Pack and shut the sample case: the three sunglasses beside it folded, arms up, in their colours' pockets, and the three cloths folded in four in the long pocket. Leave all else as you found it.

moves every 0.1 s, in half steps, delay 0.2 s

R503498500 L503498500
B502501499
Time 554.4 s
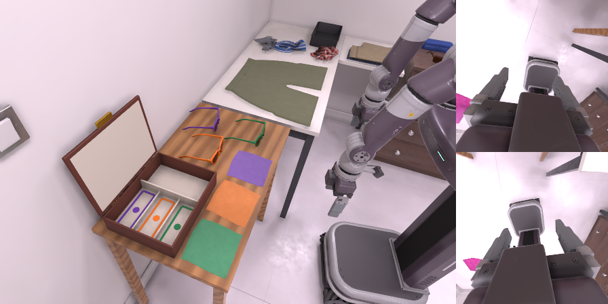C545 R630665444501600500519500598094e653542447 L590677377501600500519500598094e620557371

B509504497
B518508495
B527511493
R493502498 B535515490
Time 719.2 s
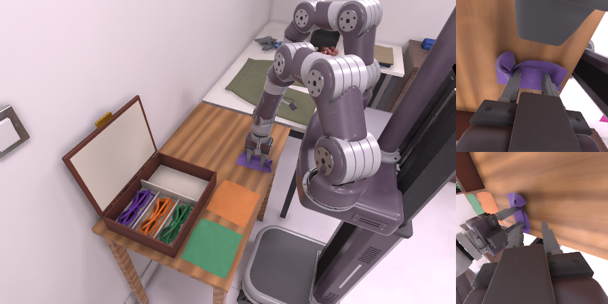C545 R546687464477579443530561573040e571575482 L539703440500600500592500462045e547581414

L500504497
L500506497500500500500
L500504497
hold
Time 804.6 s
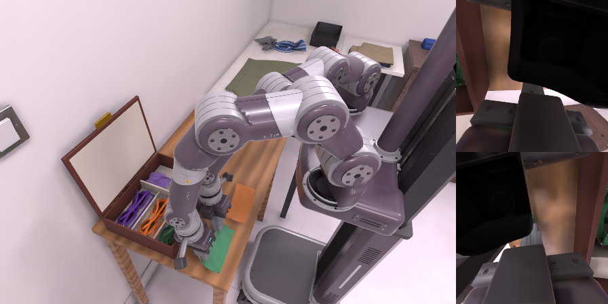C545 R503698364520597484411525539003e536596400 L493698341525597496588475460002e501576345

R497510502 L497508502
R500506503 L498506501
R501502502 L501502502501500502500
R501500502
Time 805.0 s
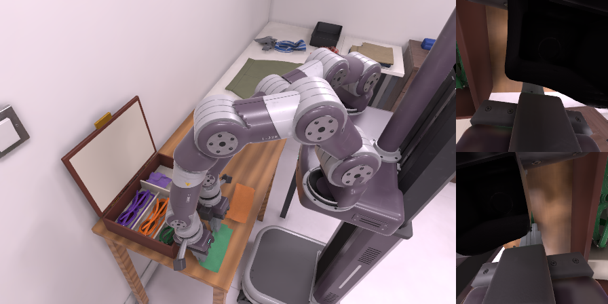C545 R501701365517597485411521540003e536597400 L491701342522597497589479460002e500578345

hold
hold
R500496503502500503510 L500498503501500502510
R495494504502500506515 L494498505501500504515
R492496506503500508500 L490496507503500508500
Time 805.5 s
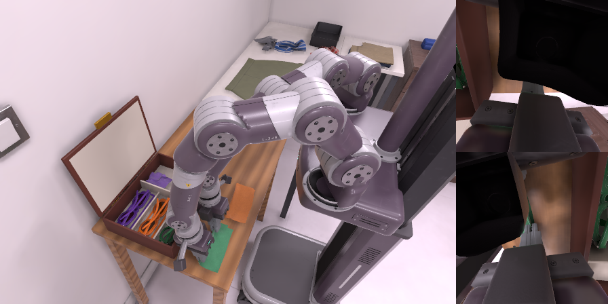C545 R501701365517597485411521540003e536598400 L491701342522598498589479460002e500578345

R489498508506500511505 L488498507503500510521
R488498507506500511500 L488498507504500512500
R486498505504500512504 L486500508506500511510
R486500508504500512500 L486500508506500511500
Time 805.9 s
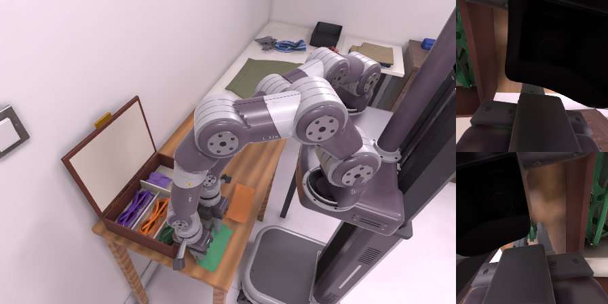C545 R499701366511599487410515540023e536597399 L489701343517598500590484459017e500578345

R486502508506500511500 L486502508506500511500
R488502507506500511500 L486502508506500511500
R488502507506500511500 L488502507506500511500
R490502507504500509500 L489500506503500510500
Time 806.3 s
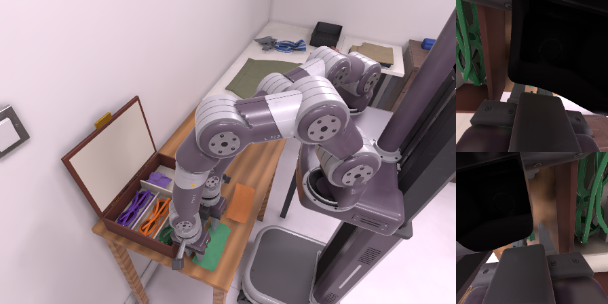C545 R496701367504600491409507540027e536596399 L486701344510599503591493459027e501578345

R494500505502500506500 L492498503
L497498502
L500498503501500502500
R501498502 L501498502
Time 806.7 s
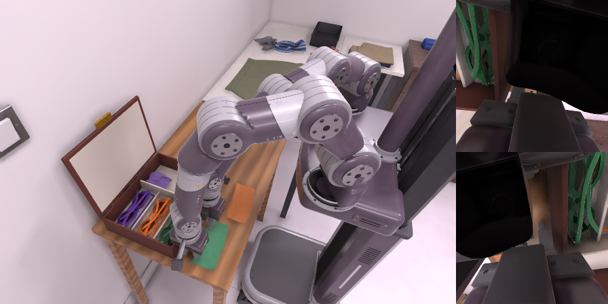C545 R493702368497600494409500541027e537596398 L483702345503600506591499459027e502578344

hold
hold
R503492500 L503492500
R503486500501502502503 L503486500500500500503
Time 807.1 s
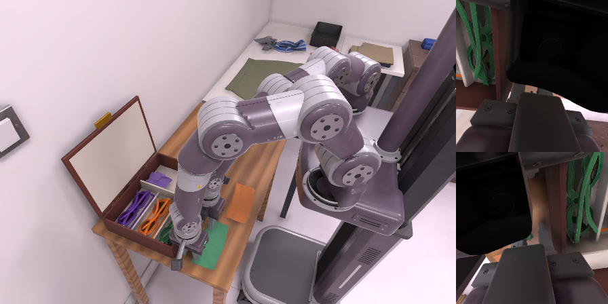C545 R493702368497600494409500541027e537596398 L483702345503600506591500459027e502578344

R504476499 L504476499500500500503
R506470498500500500504 L506470498500500500504
R510470500 L508468497
R512472503500500500504 L508470494500500500504
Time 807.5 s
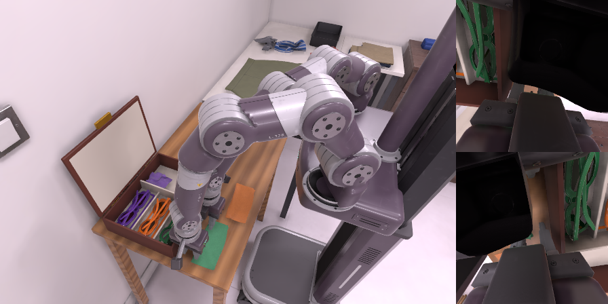C545 R493700368497600494409499541030e537594398 L483700345503600506591500459030e503576344

R515472504 L510472490
R517474502 L510474487
R517480502 L512480489
R515486504 L508486491
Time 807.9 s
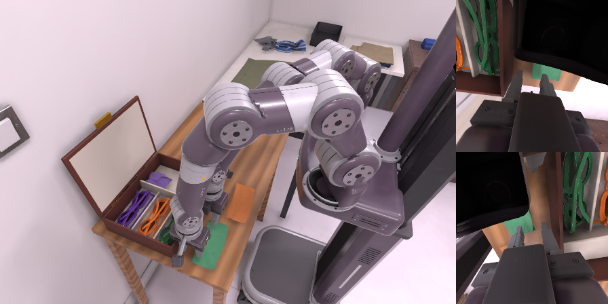C545 R495694368497600494409499541038e539587398 L484694344503600506591500459037e505570343

L505492496
R504496502500500500503 L504496499500500500503
L503498500
hold
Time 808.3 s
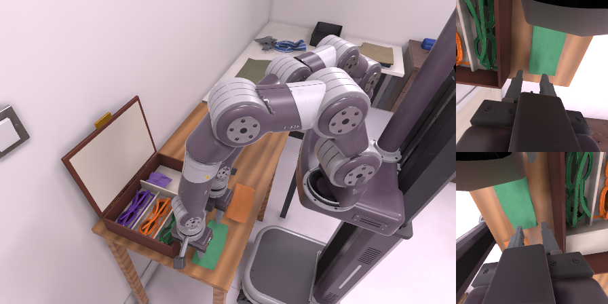C545 R498691369497600494409499541038e540583399 L486691342503600506591500459037e507568342

hold
hold
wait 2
R507488510500506500500 L504496502500494500500
R516480521500514500500 L506494501500486500500
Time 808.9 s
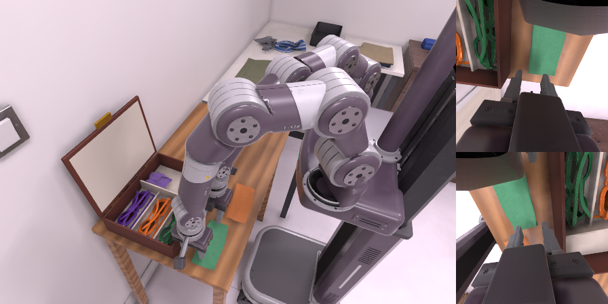C545 R498691369497600494409499541041e540583399 L486691342503600506591500459040e507568342

R525468536499522498500 L507492502498478501500
R530462547499526498500 L508490501498472501500
R534460552500530497500 L510490503499468498500
R532464553500530497500 L510492503499466498500
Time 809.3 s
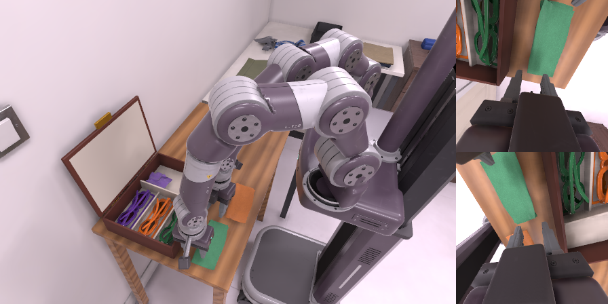C545 R501686374496600494414500551041e541578401 L486690342502600506595500470040e507567342

R531468554502530499500 L511494504499466498500
R530472557502530499500 L510494503498468501500
R529478558500530497500 L511494504498468501500
R528482557500530497503 L509494506500468500500
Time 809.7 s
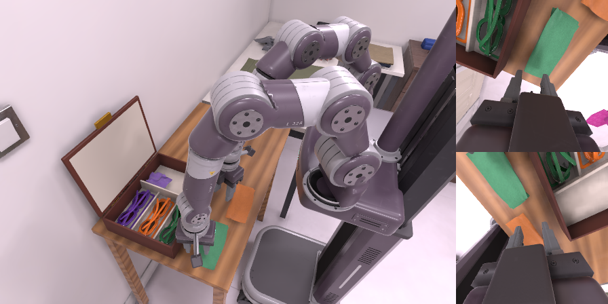C545 R507679385496600495427500568041e544567407 L488689342502600506600499494040e508565342

R528484557500532497500 L509496506499468498500
R526484555500532497500 L509498506499468498500
R526484558502530496500 L508498507497468500500
R526486558503530498504 L510498507497468500500
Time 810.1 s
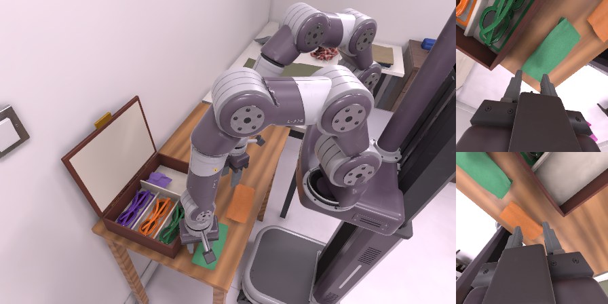C545 R512676397496600496444501583044e547560413 L489688343500600505599499517040e508564343

R526486558502530499500 L510500507500468500500
R526486558502530499500 L512500509500468500500
R524488559500530497500 L510500510500468500500
R523488560500530497504 L510502510497468500500
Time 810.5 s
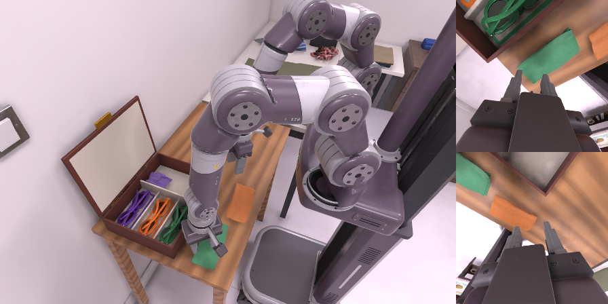C545 R517673410497600498466501594048e549554422 L491688345500600504591498542040e507563344

R524490562502530499500 L510504510497468500500
R524490562502530499500 L510506510500468500500
R524490562502530499500 L511506512500468500500
R524490562502530499503 L512506513499468498500
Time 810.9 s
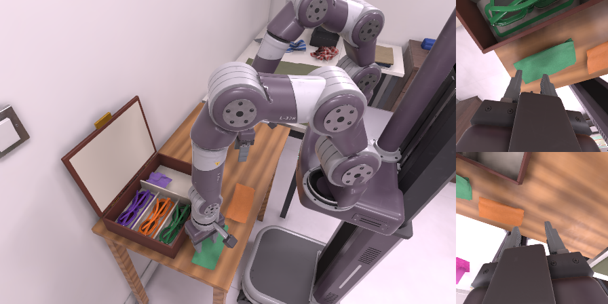C545 R521671421498600498485501599052e551551427 L493689347500600502580499560040e506563346

R524492565502530499500e519492538 L511506514497468500500
R522492566500530497500 L511508514498468501500
R522494566500530497500 L514508515500468500500
R522494566502530499504 L511508514500468500500
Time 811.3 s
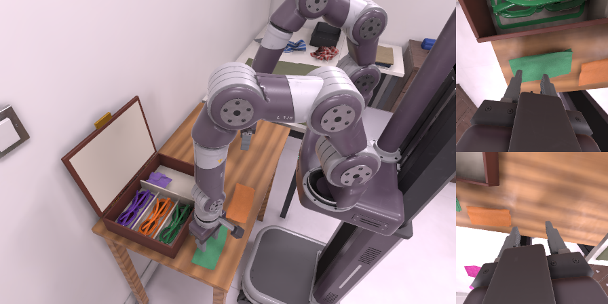C545 R525669434498600499507501600055e554548435 L495691349500600501564499577040e506565348

R520496567502530499500 L511510514499468498500
R520496567502528499500 L511512514499470498500
R518498557502524499500 L510510513500476500500
R513498540502518499500 L508506511500482500500
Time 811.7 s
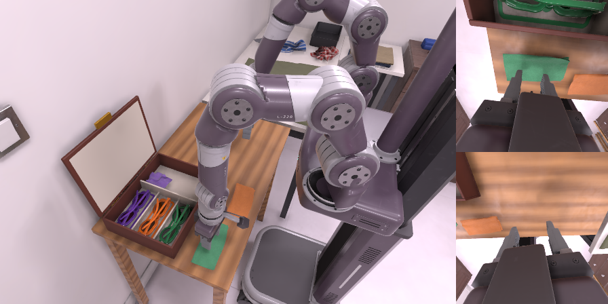C545 R529668448499600499528501596059e556547444 L497694352500600500544500590040e506567351

R507498522502510499500 L505502506500490500500
L503500500500496500500
hold
hold
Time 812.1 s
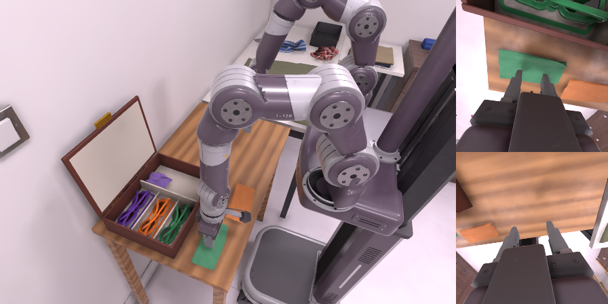C545 R531668455500600499539501592059e558547449 L498695354500600500534500594040e507569353

hold
hold
L501504502
L501510502
L501518502
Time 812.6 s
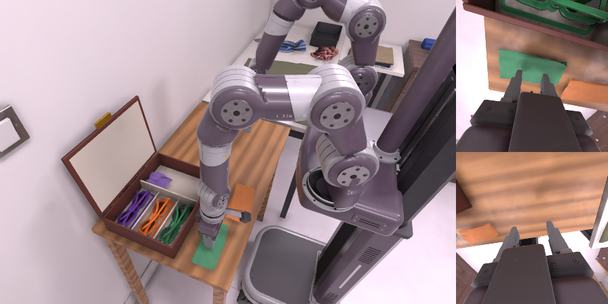C545 R531668455500600500539500592059e558547449 L498695354500600500534500594040e507569353

L501524502498498501500
L500522500
L500514500500498500500
L500506500
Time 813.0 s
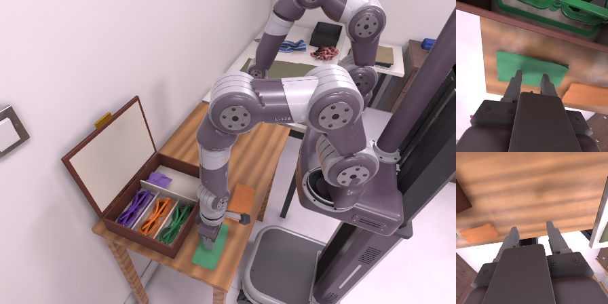C545 R531668455500600500539500592059e558547449 L497699354500600500533500594040e506572354

hold
hold
hold
hold
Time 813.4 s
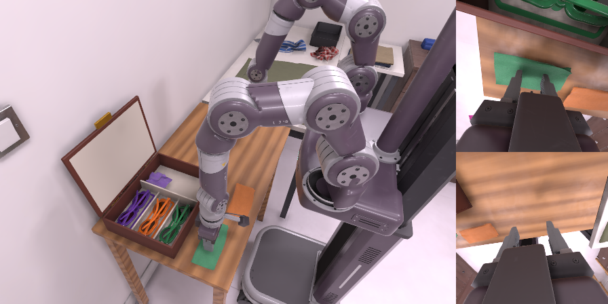C545 R531668455500600500539500592059e558547449 L497701354500600500532500595040e506575354

L501500502
L503502500
L503504500
L502504499
L500504500
hold
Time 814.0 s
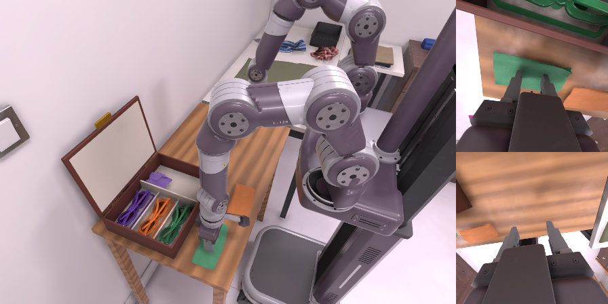C545 R531668455500600500539500592059e558547449 L497702354500600500532500595040e506575354

L503502500
L503504500
L503504500
L503504500501500502497
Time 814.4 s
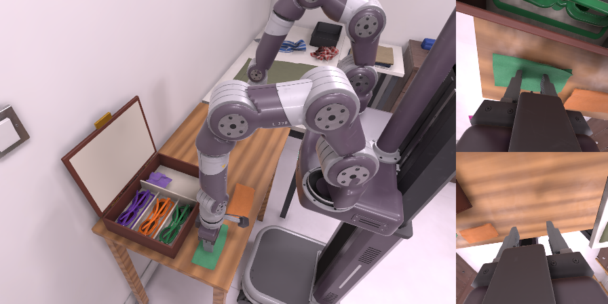C545 R531668455500600500539500592059e558547449 L497703354500600500532500595040e506576354

hold
hold
hold
L502502499499500498496
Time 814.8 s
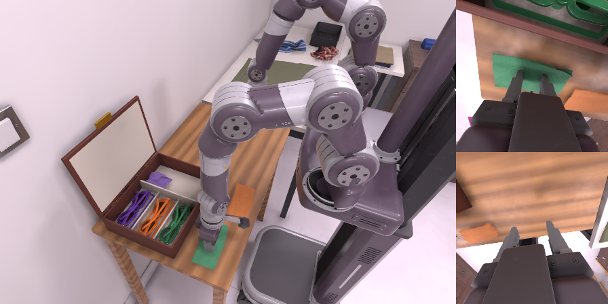C545 R531668455500600500539500592059e557547449 L497703354499600500532500595038e507577354

hold
L502504499
hold
L502502499498500501496
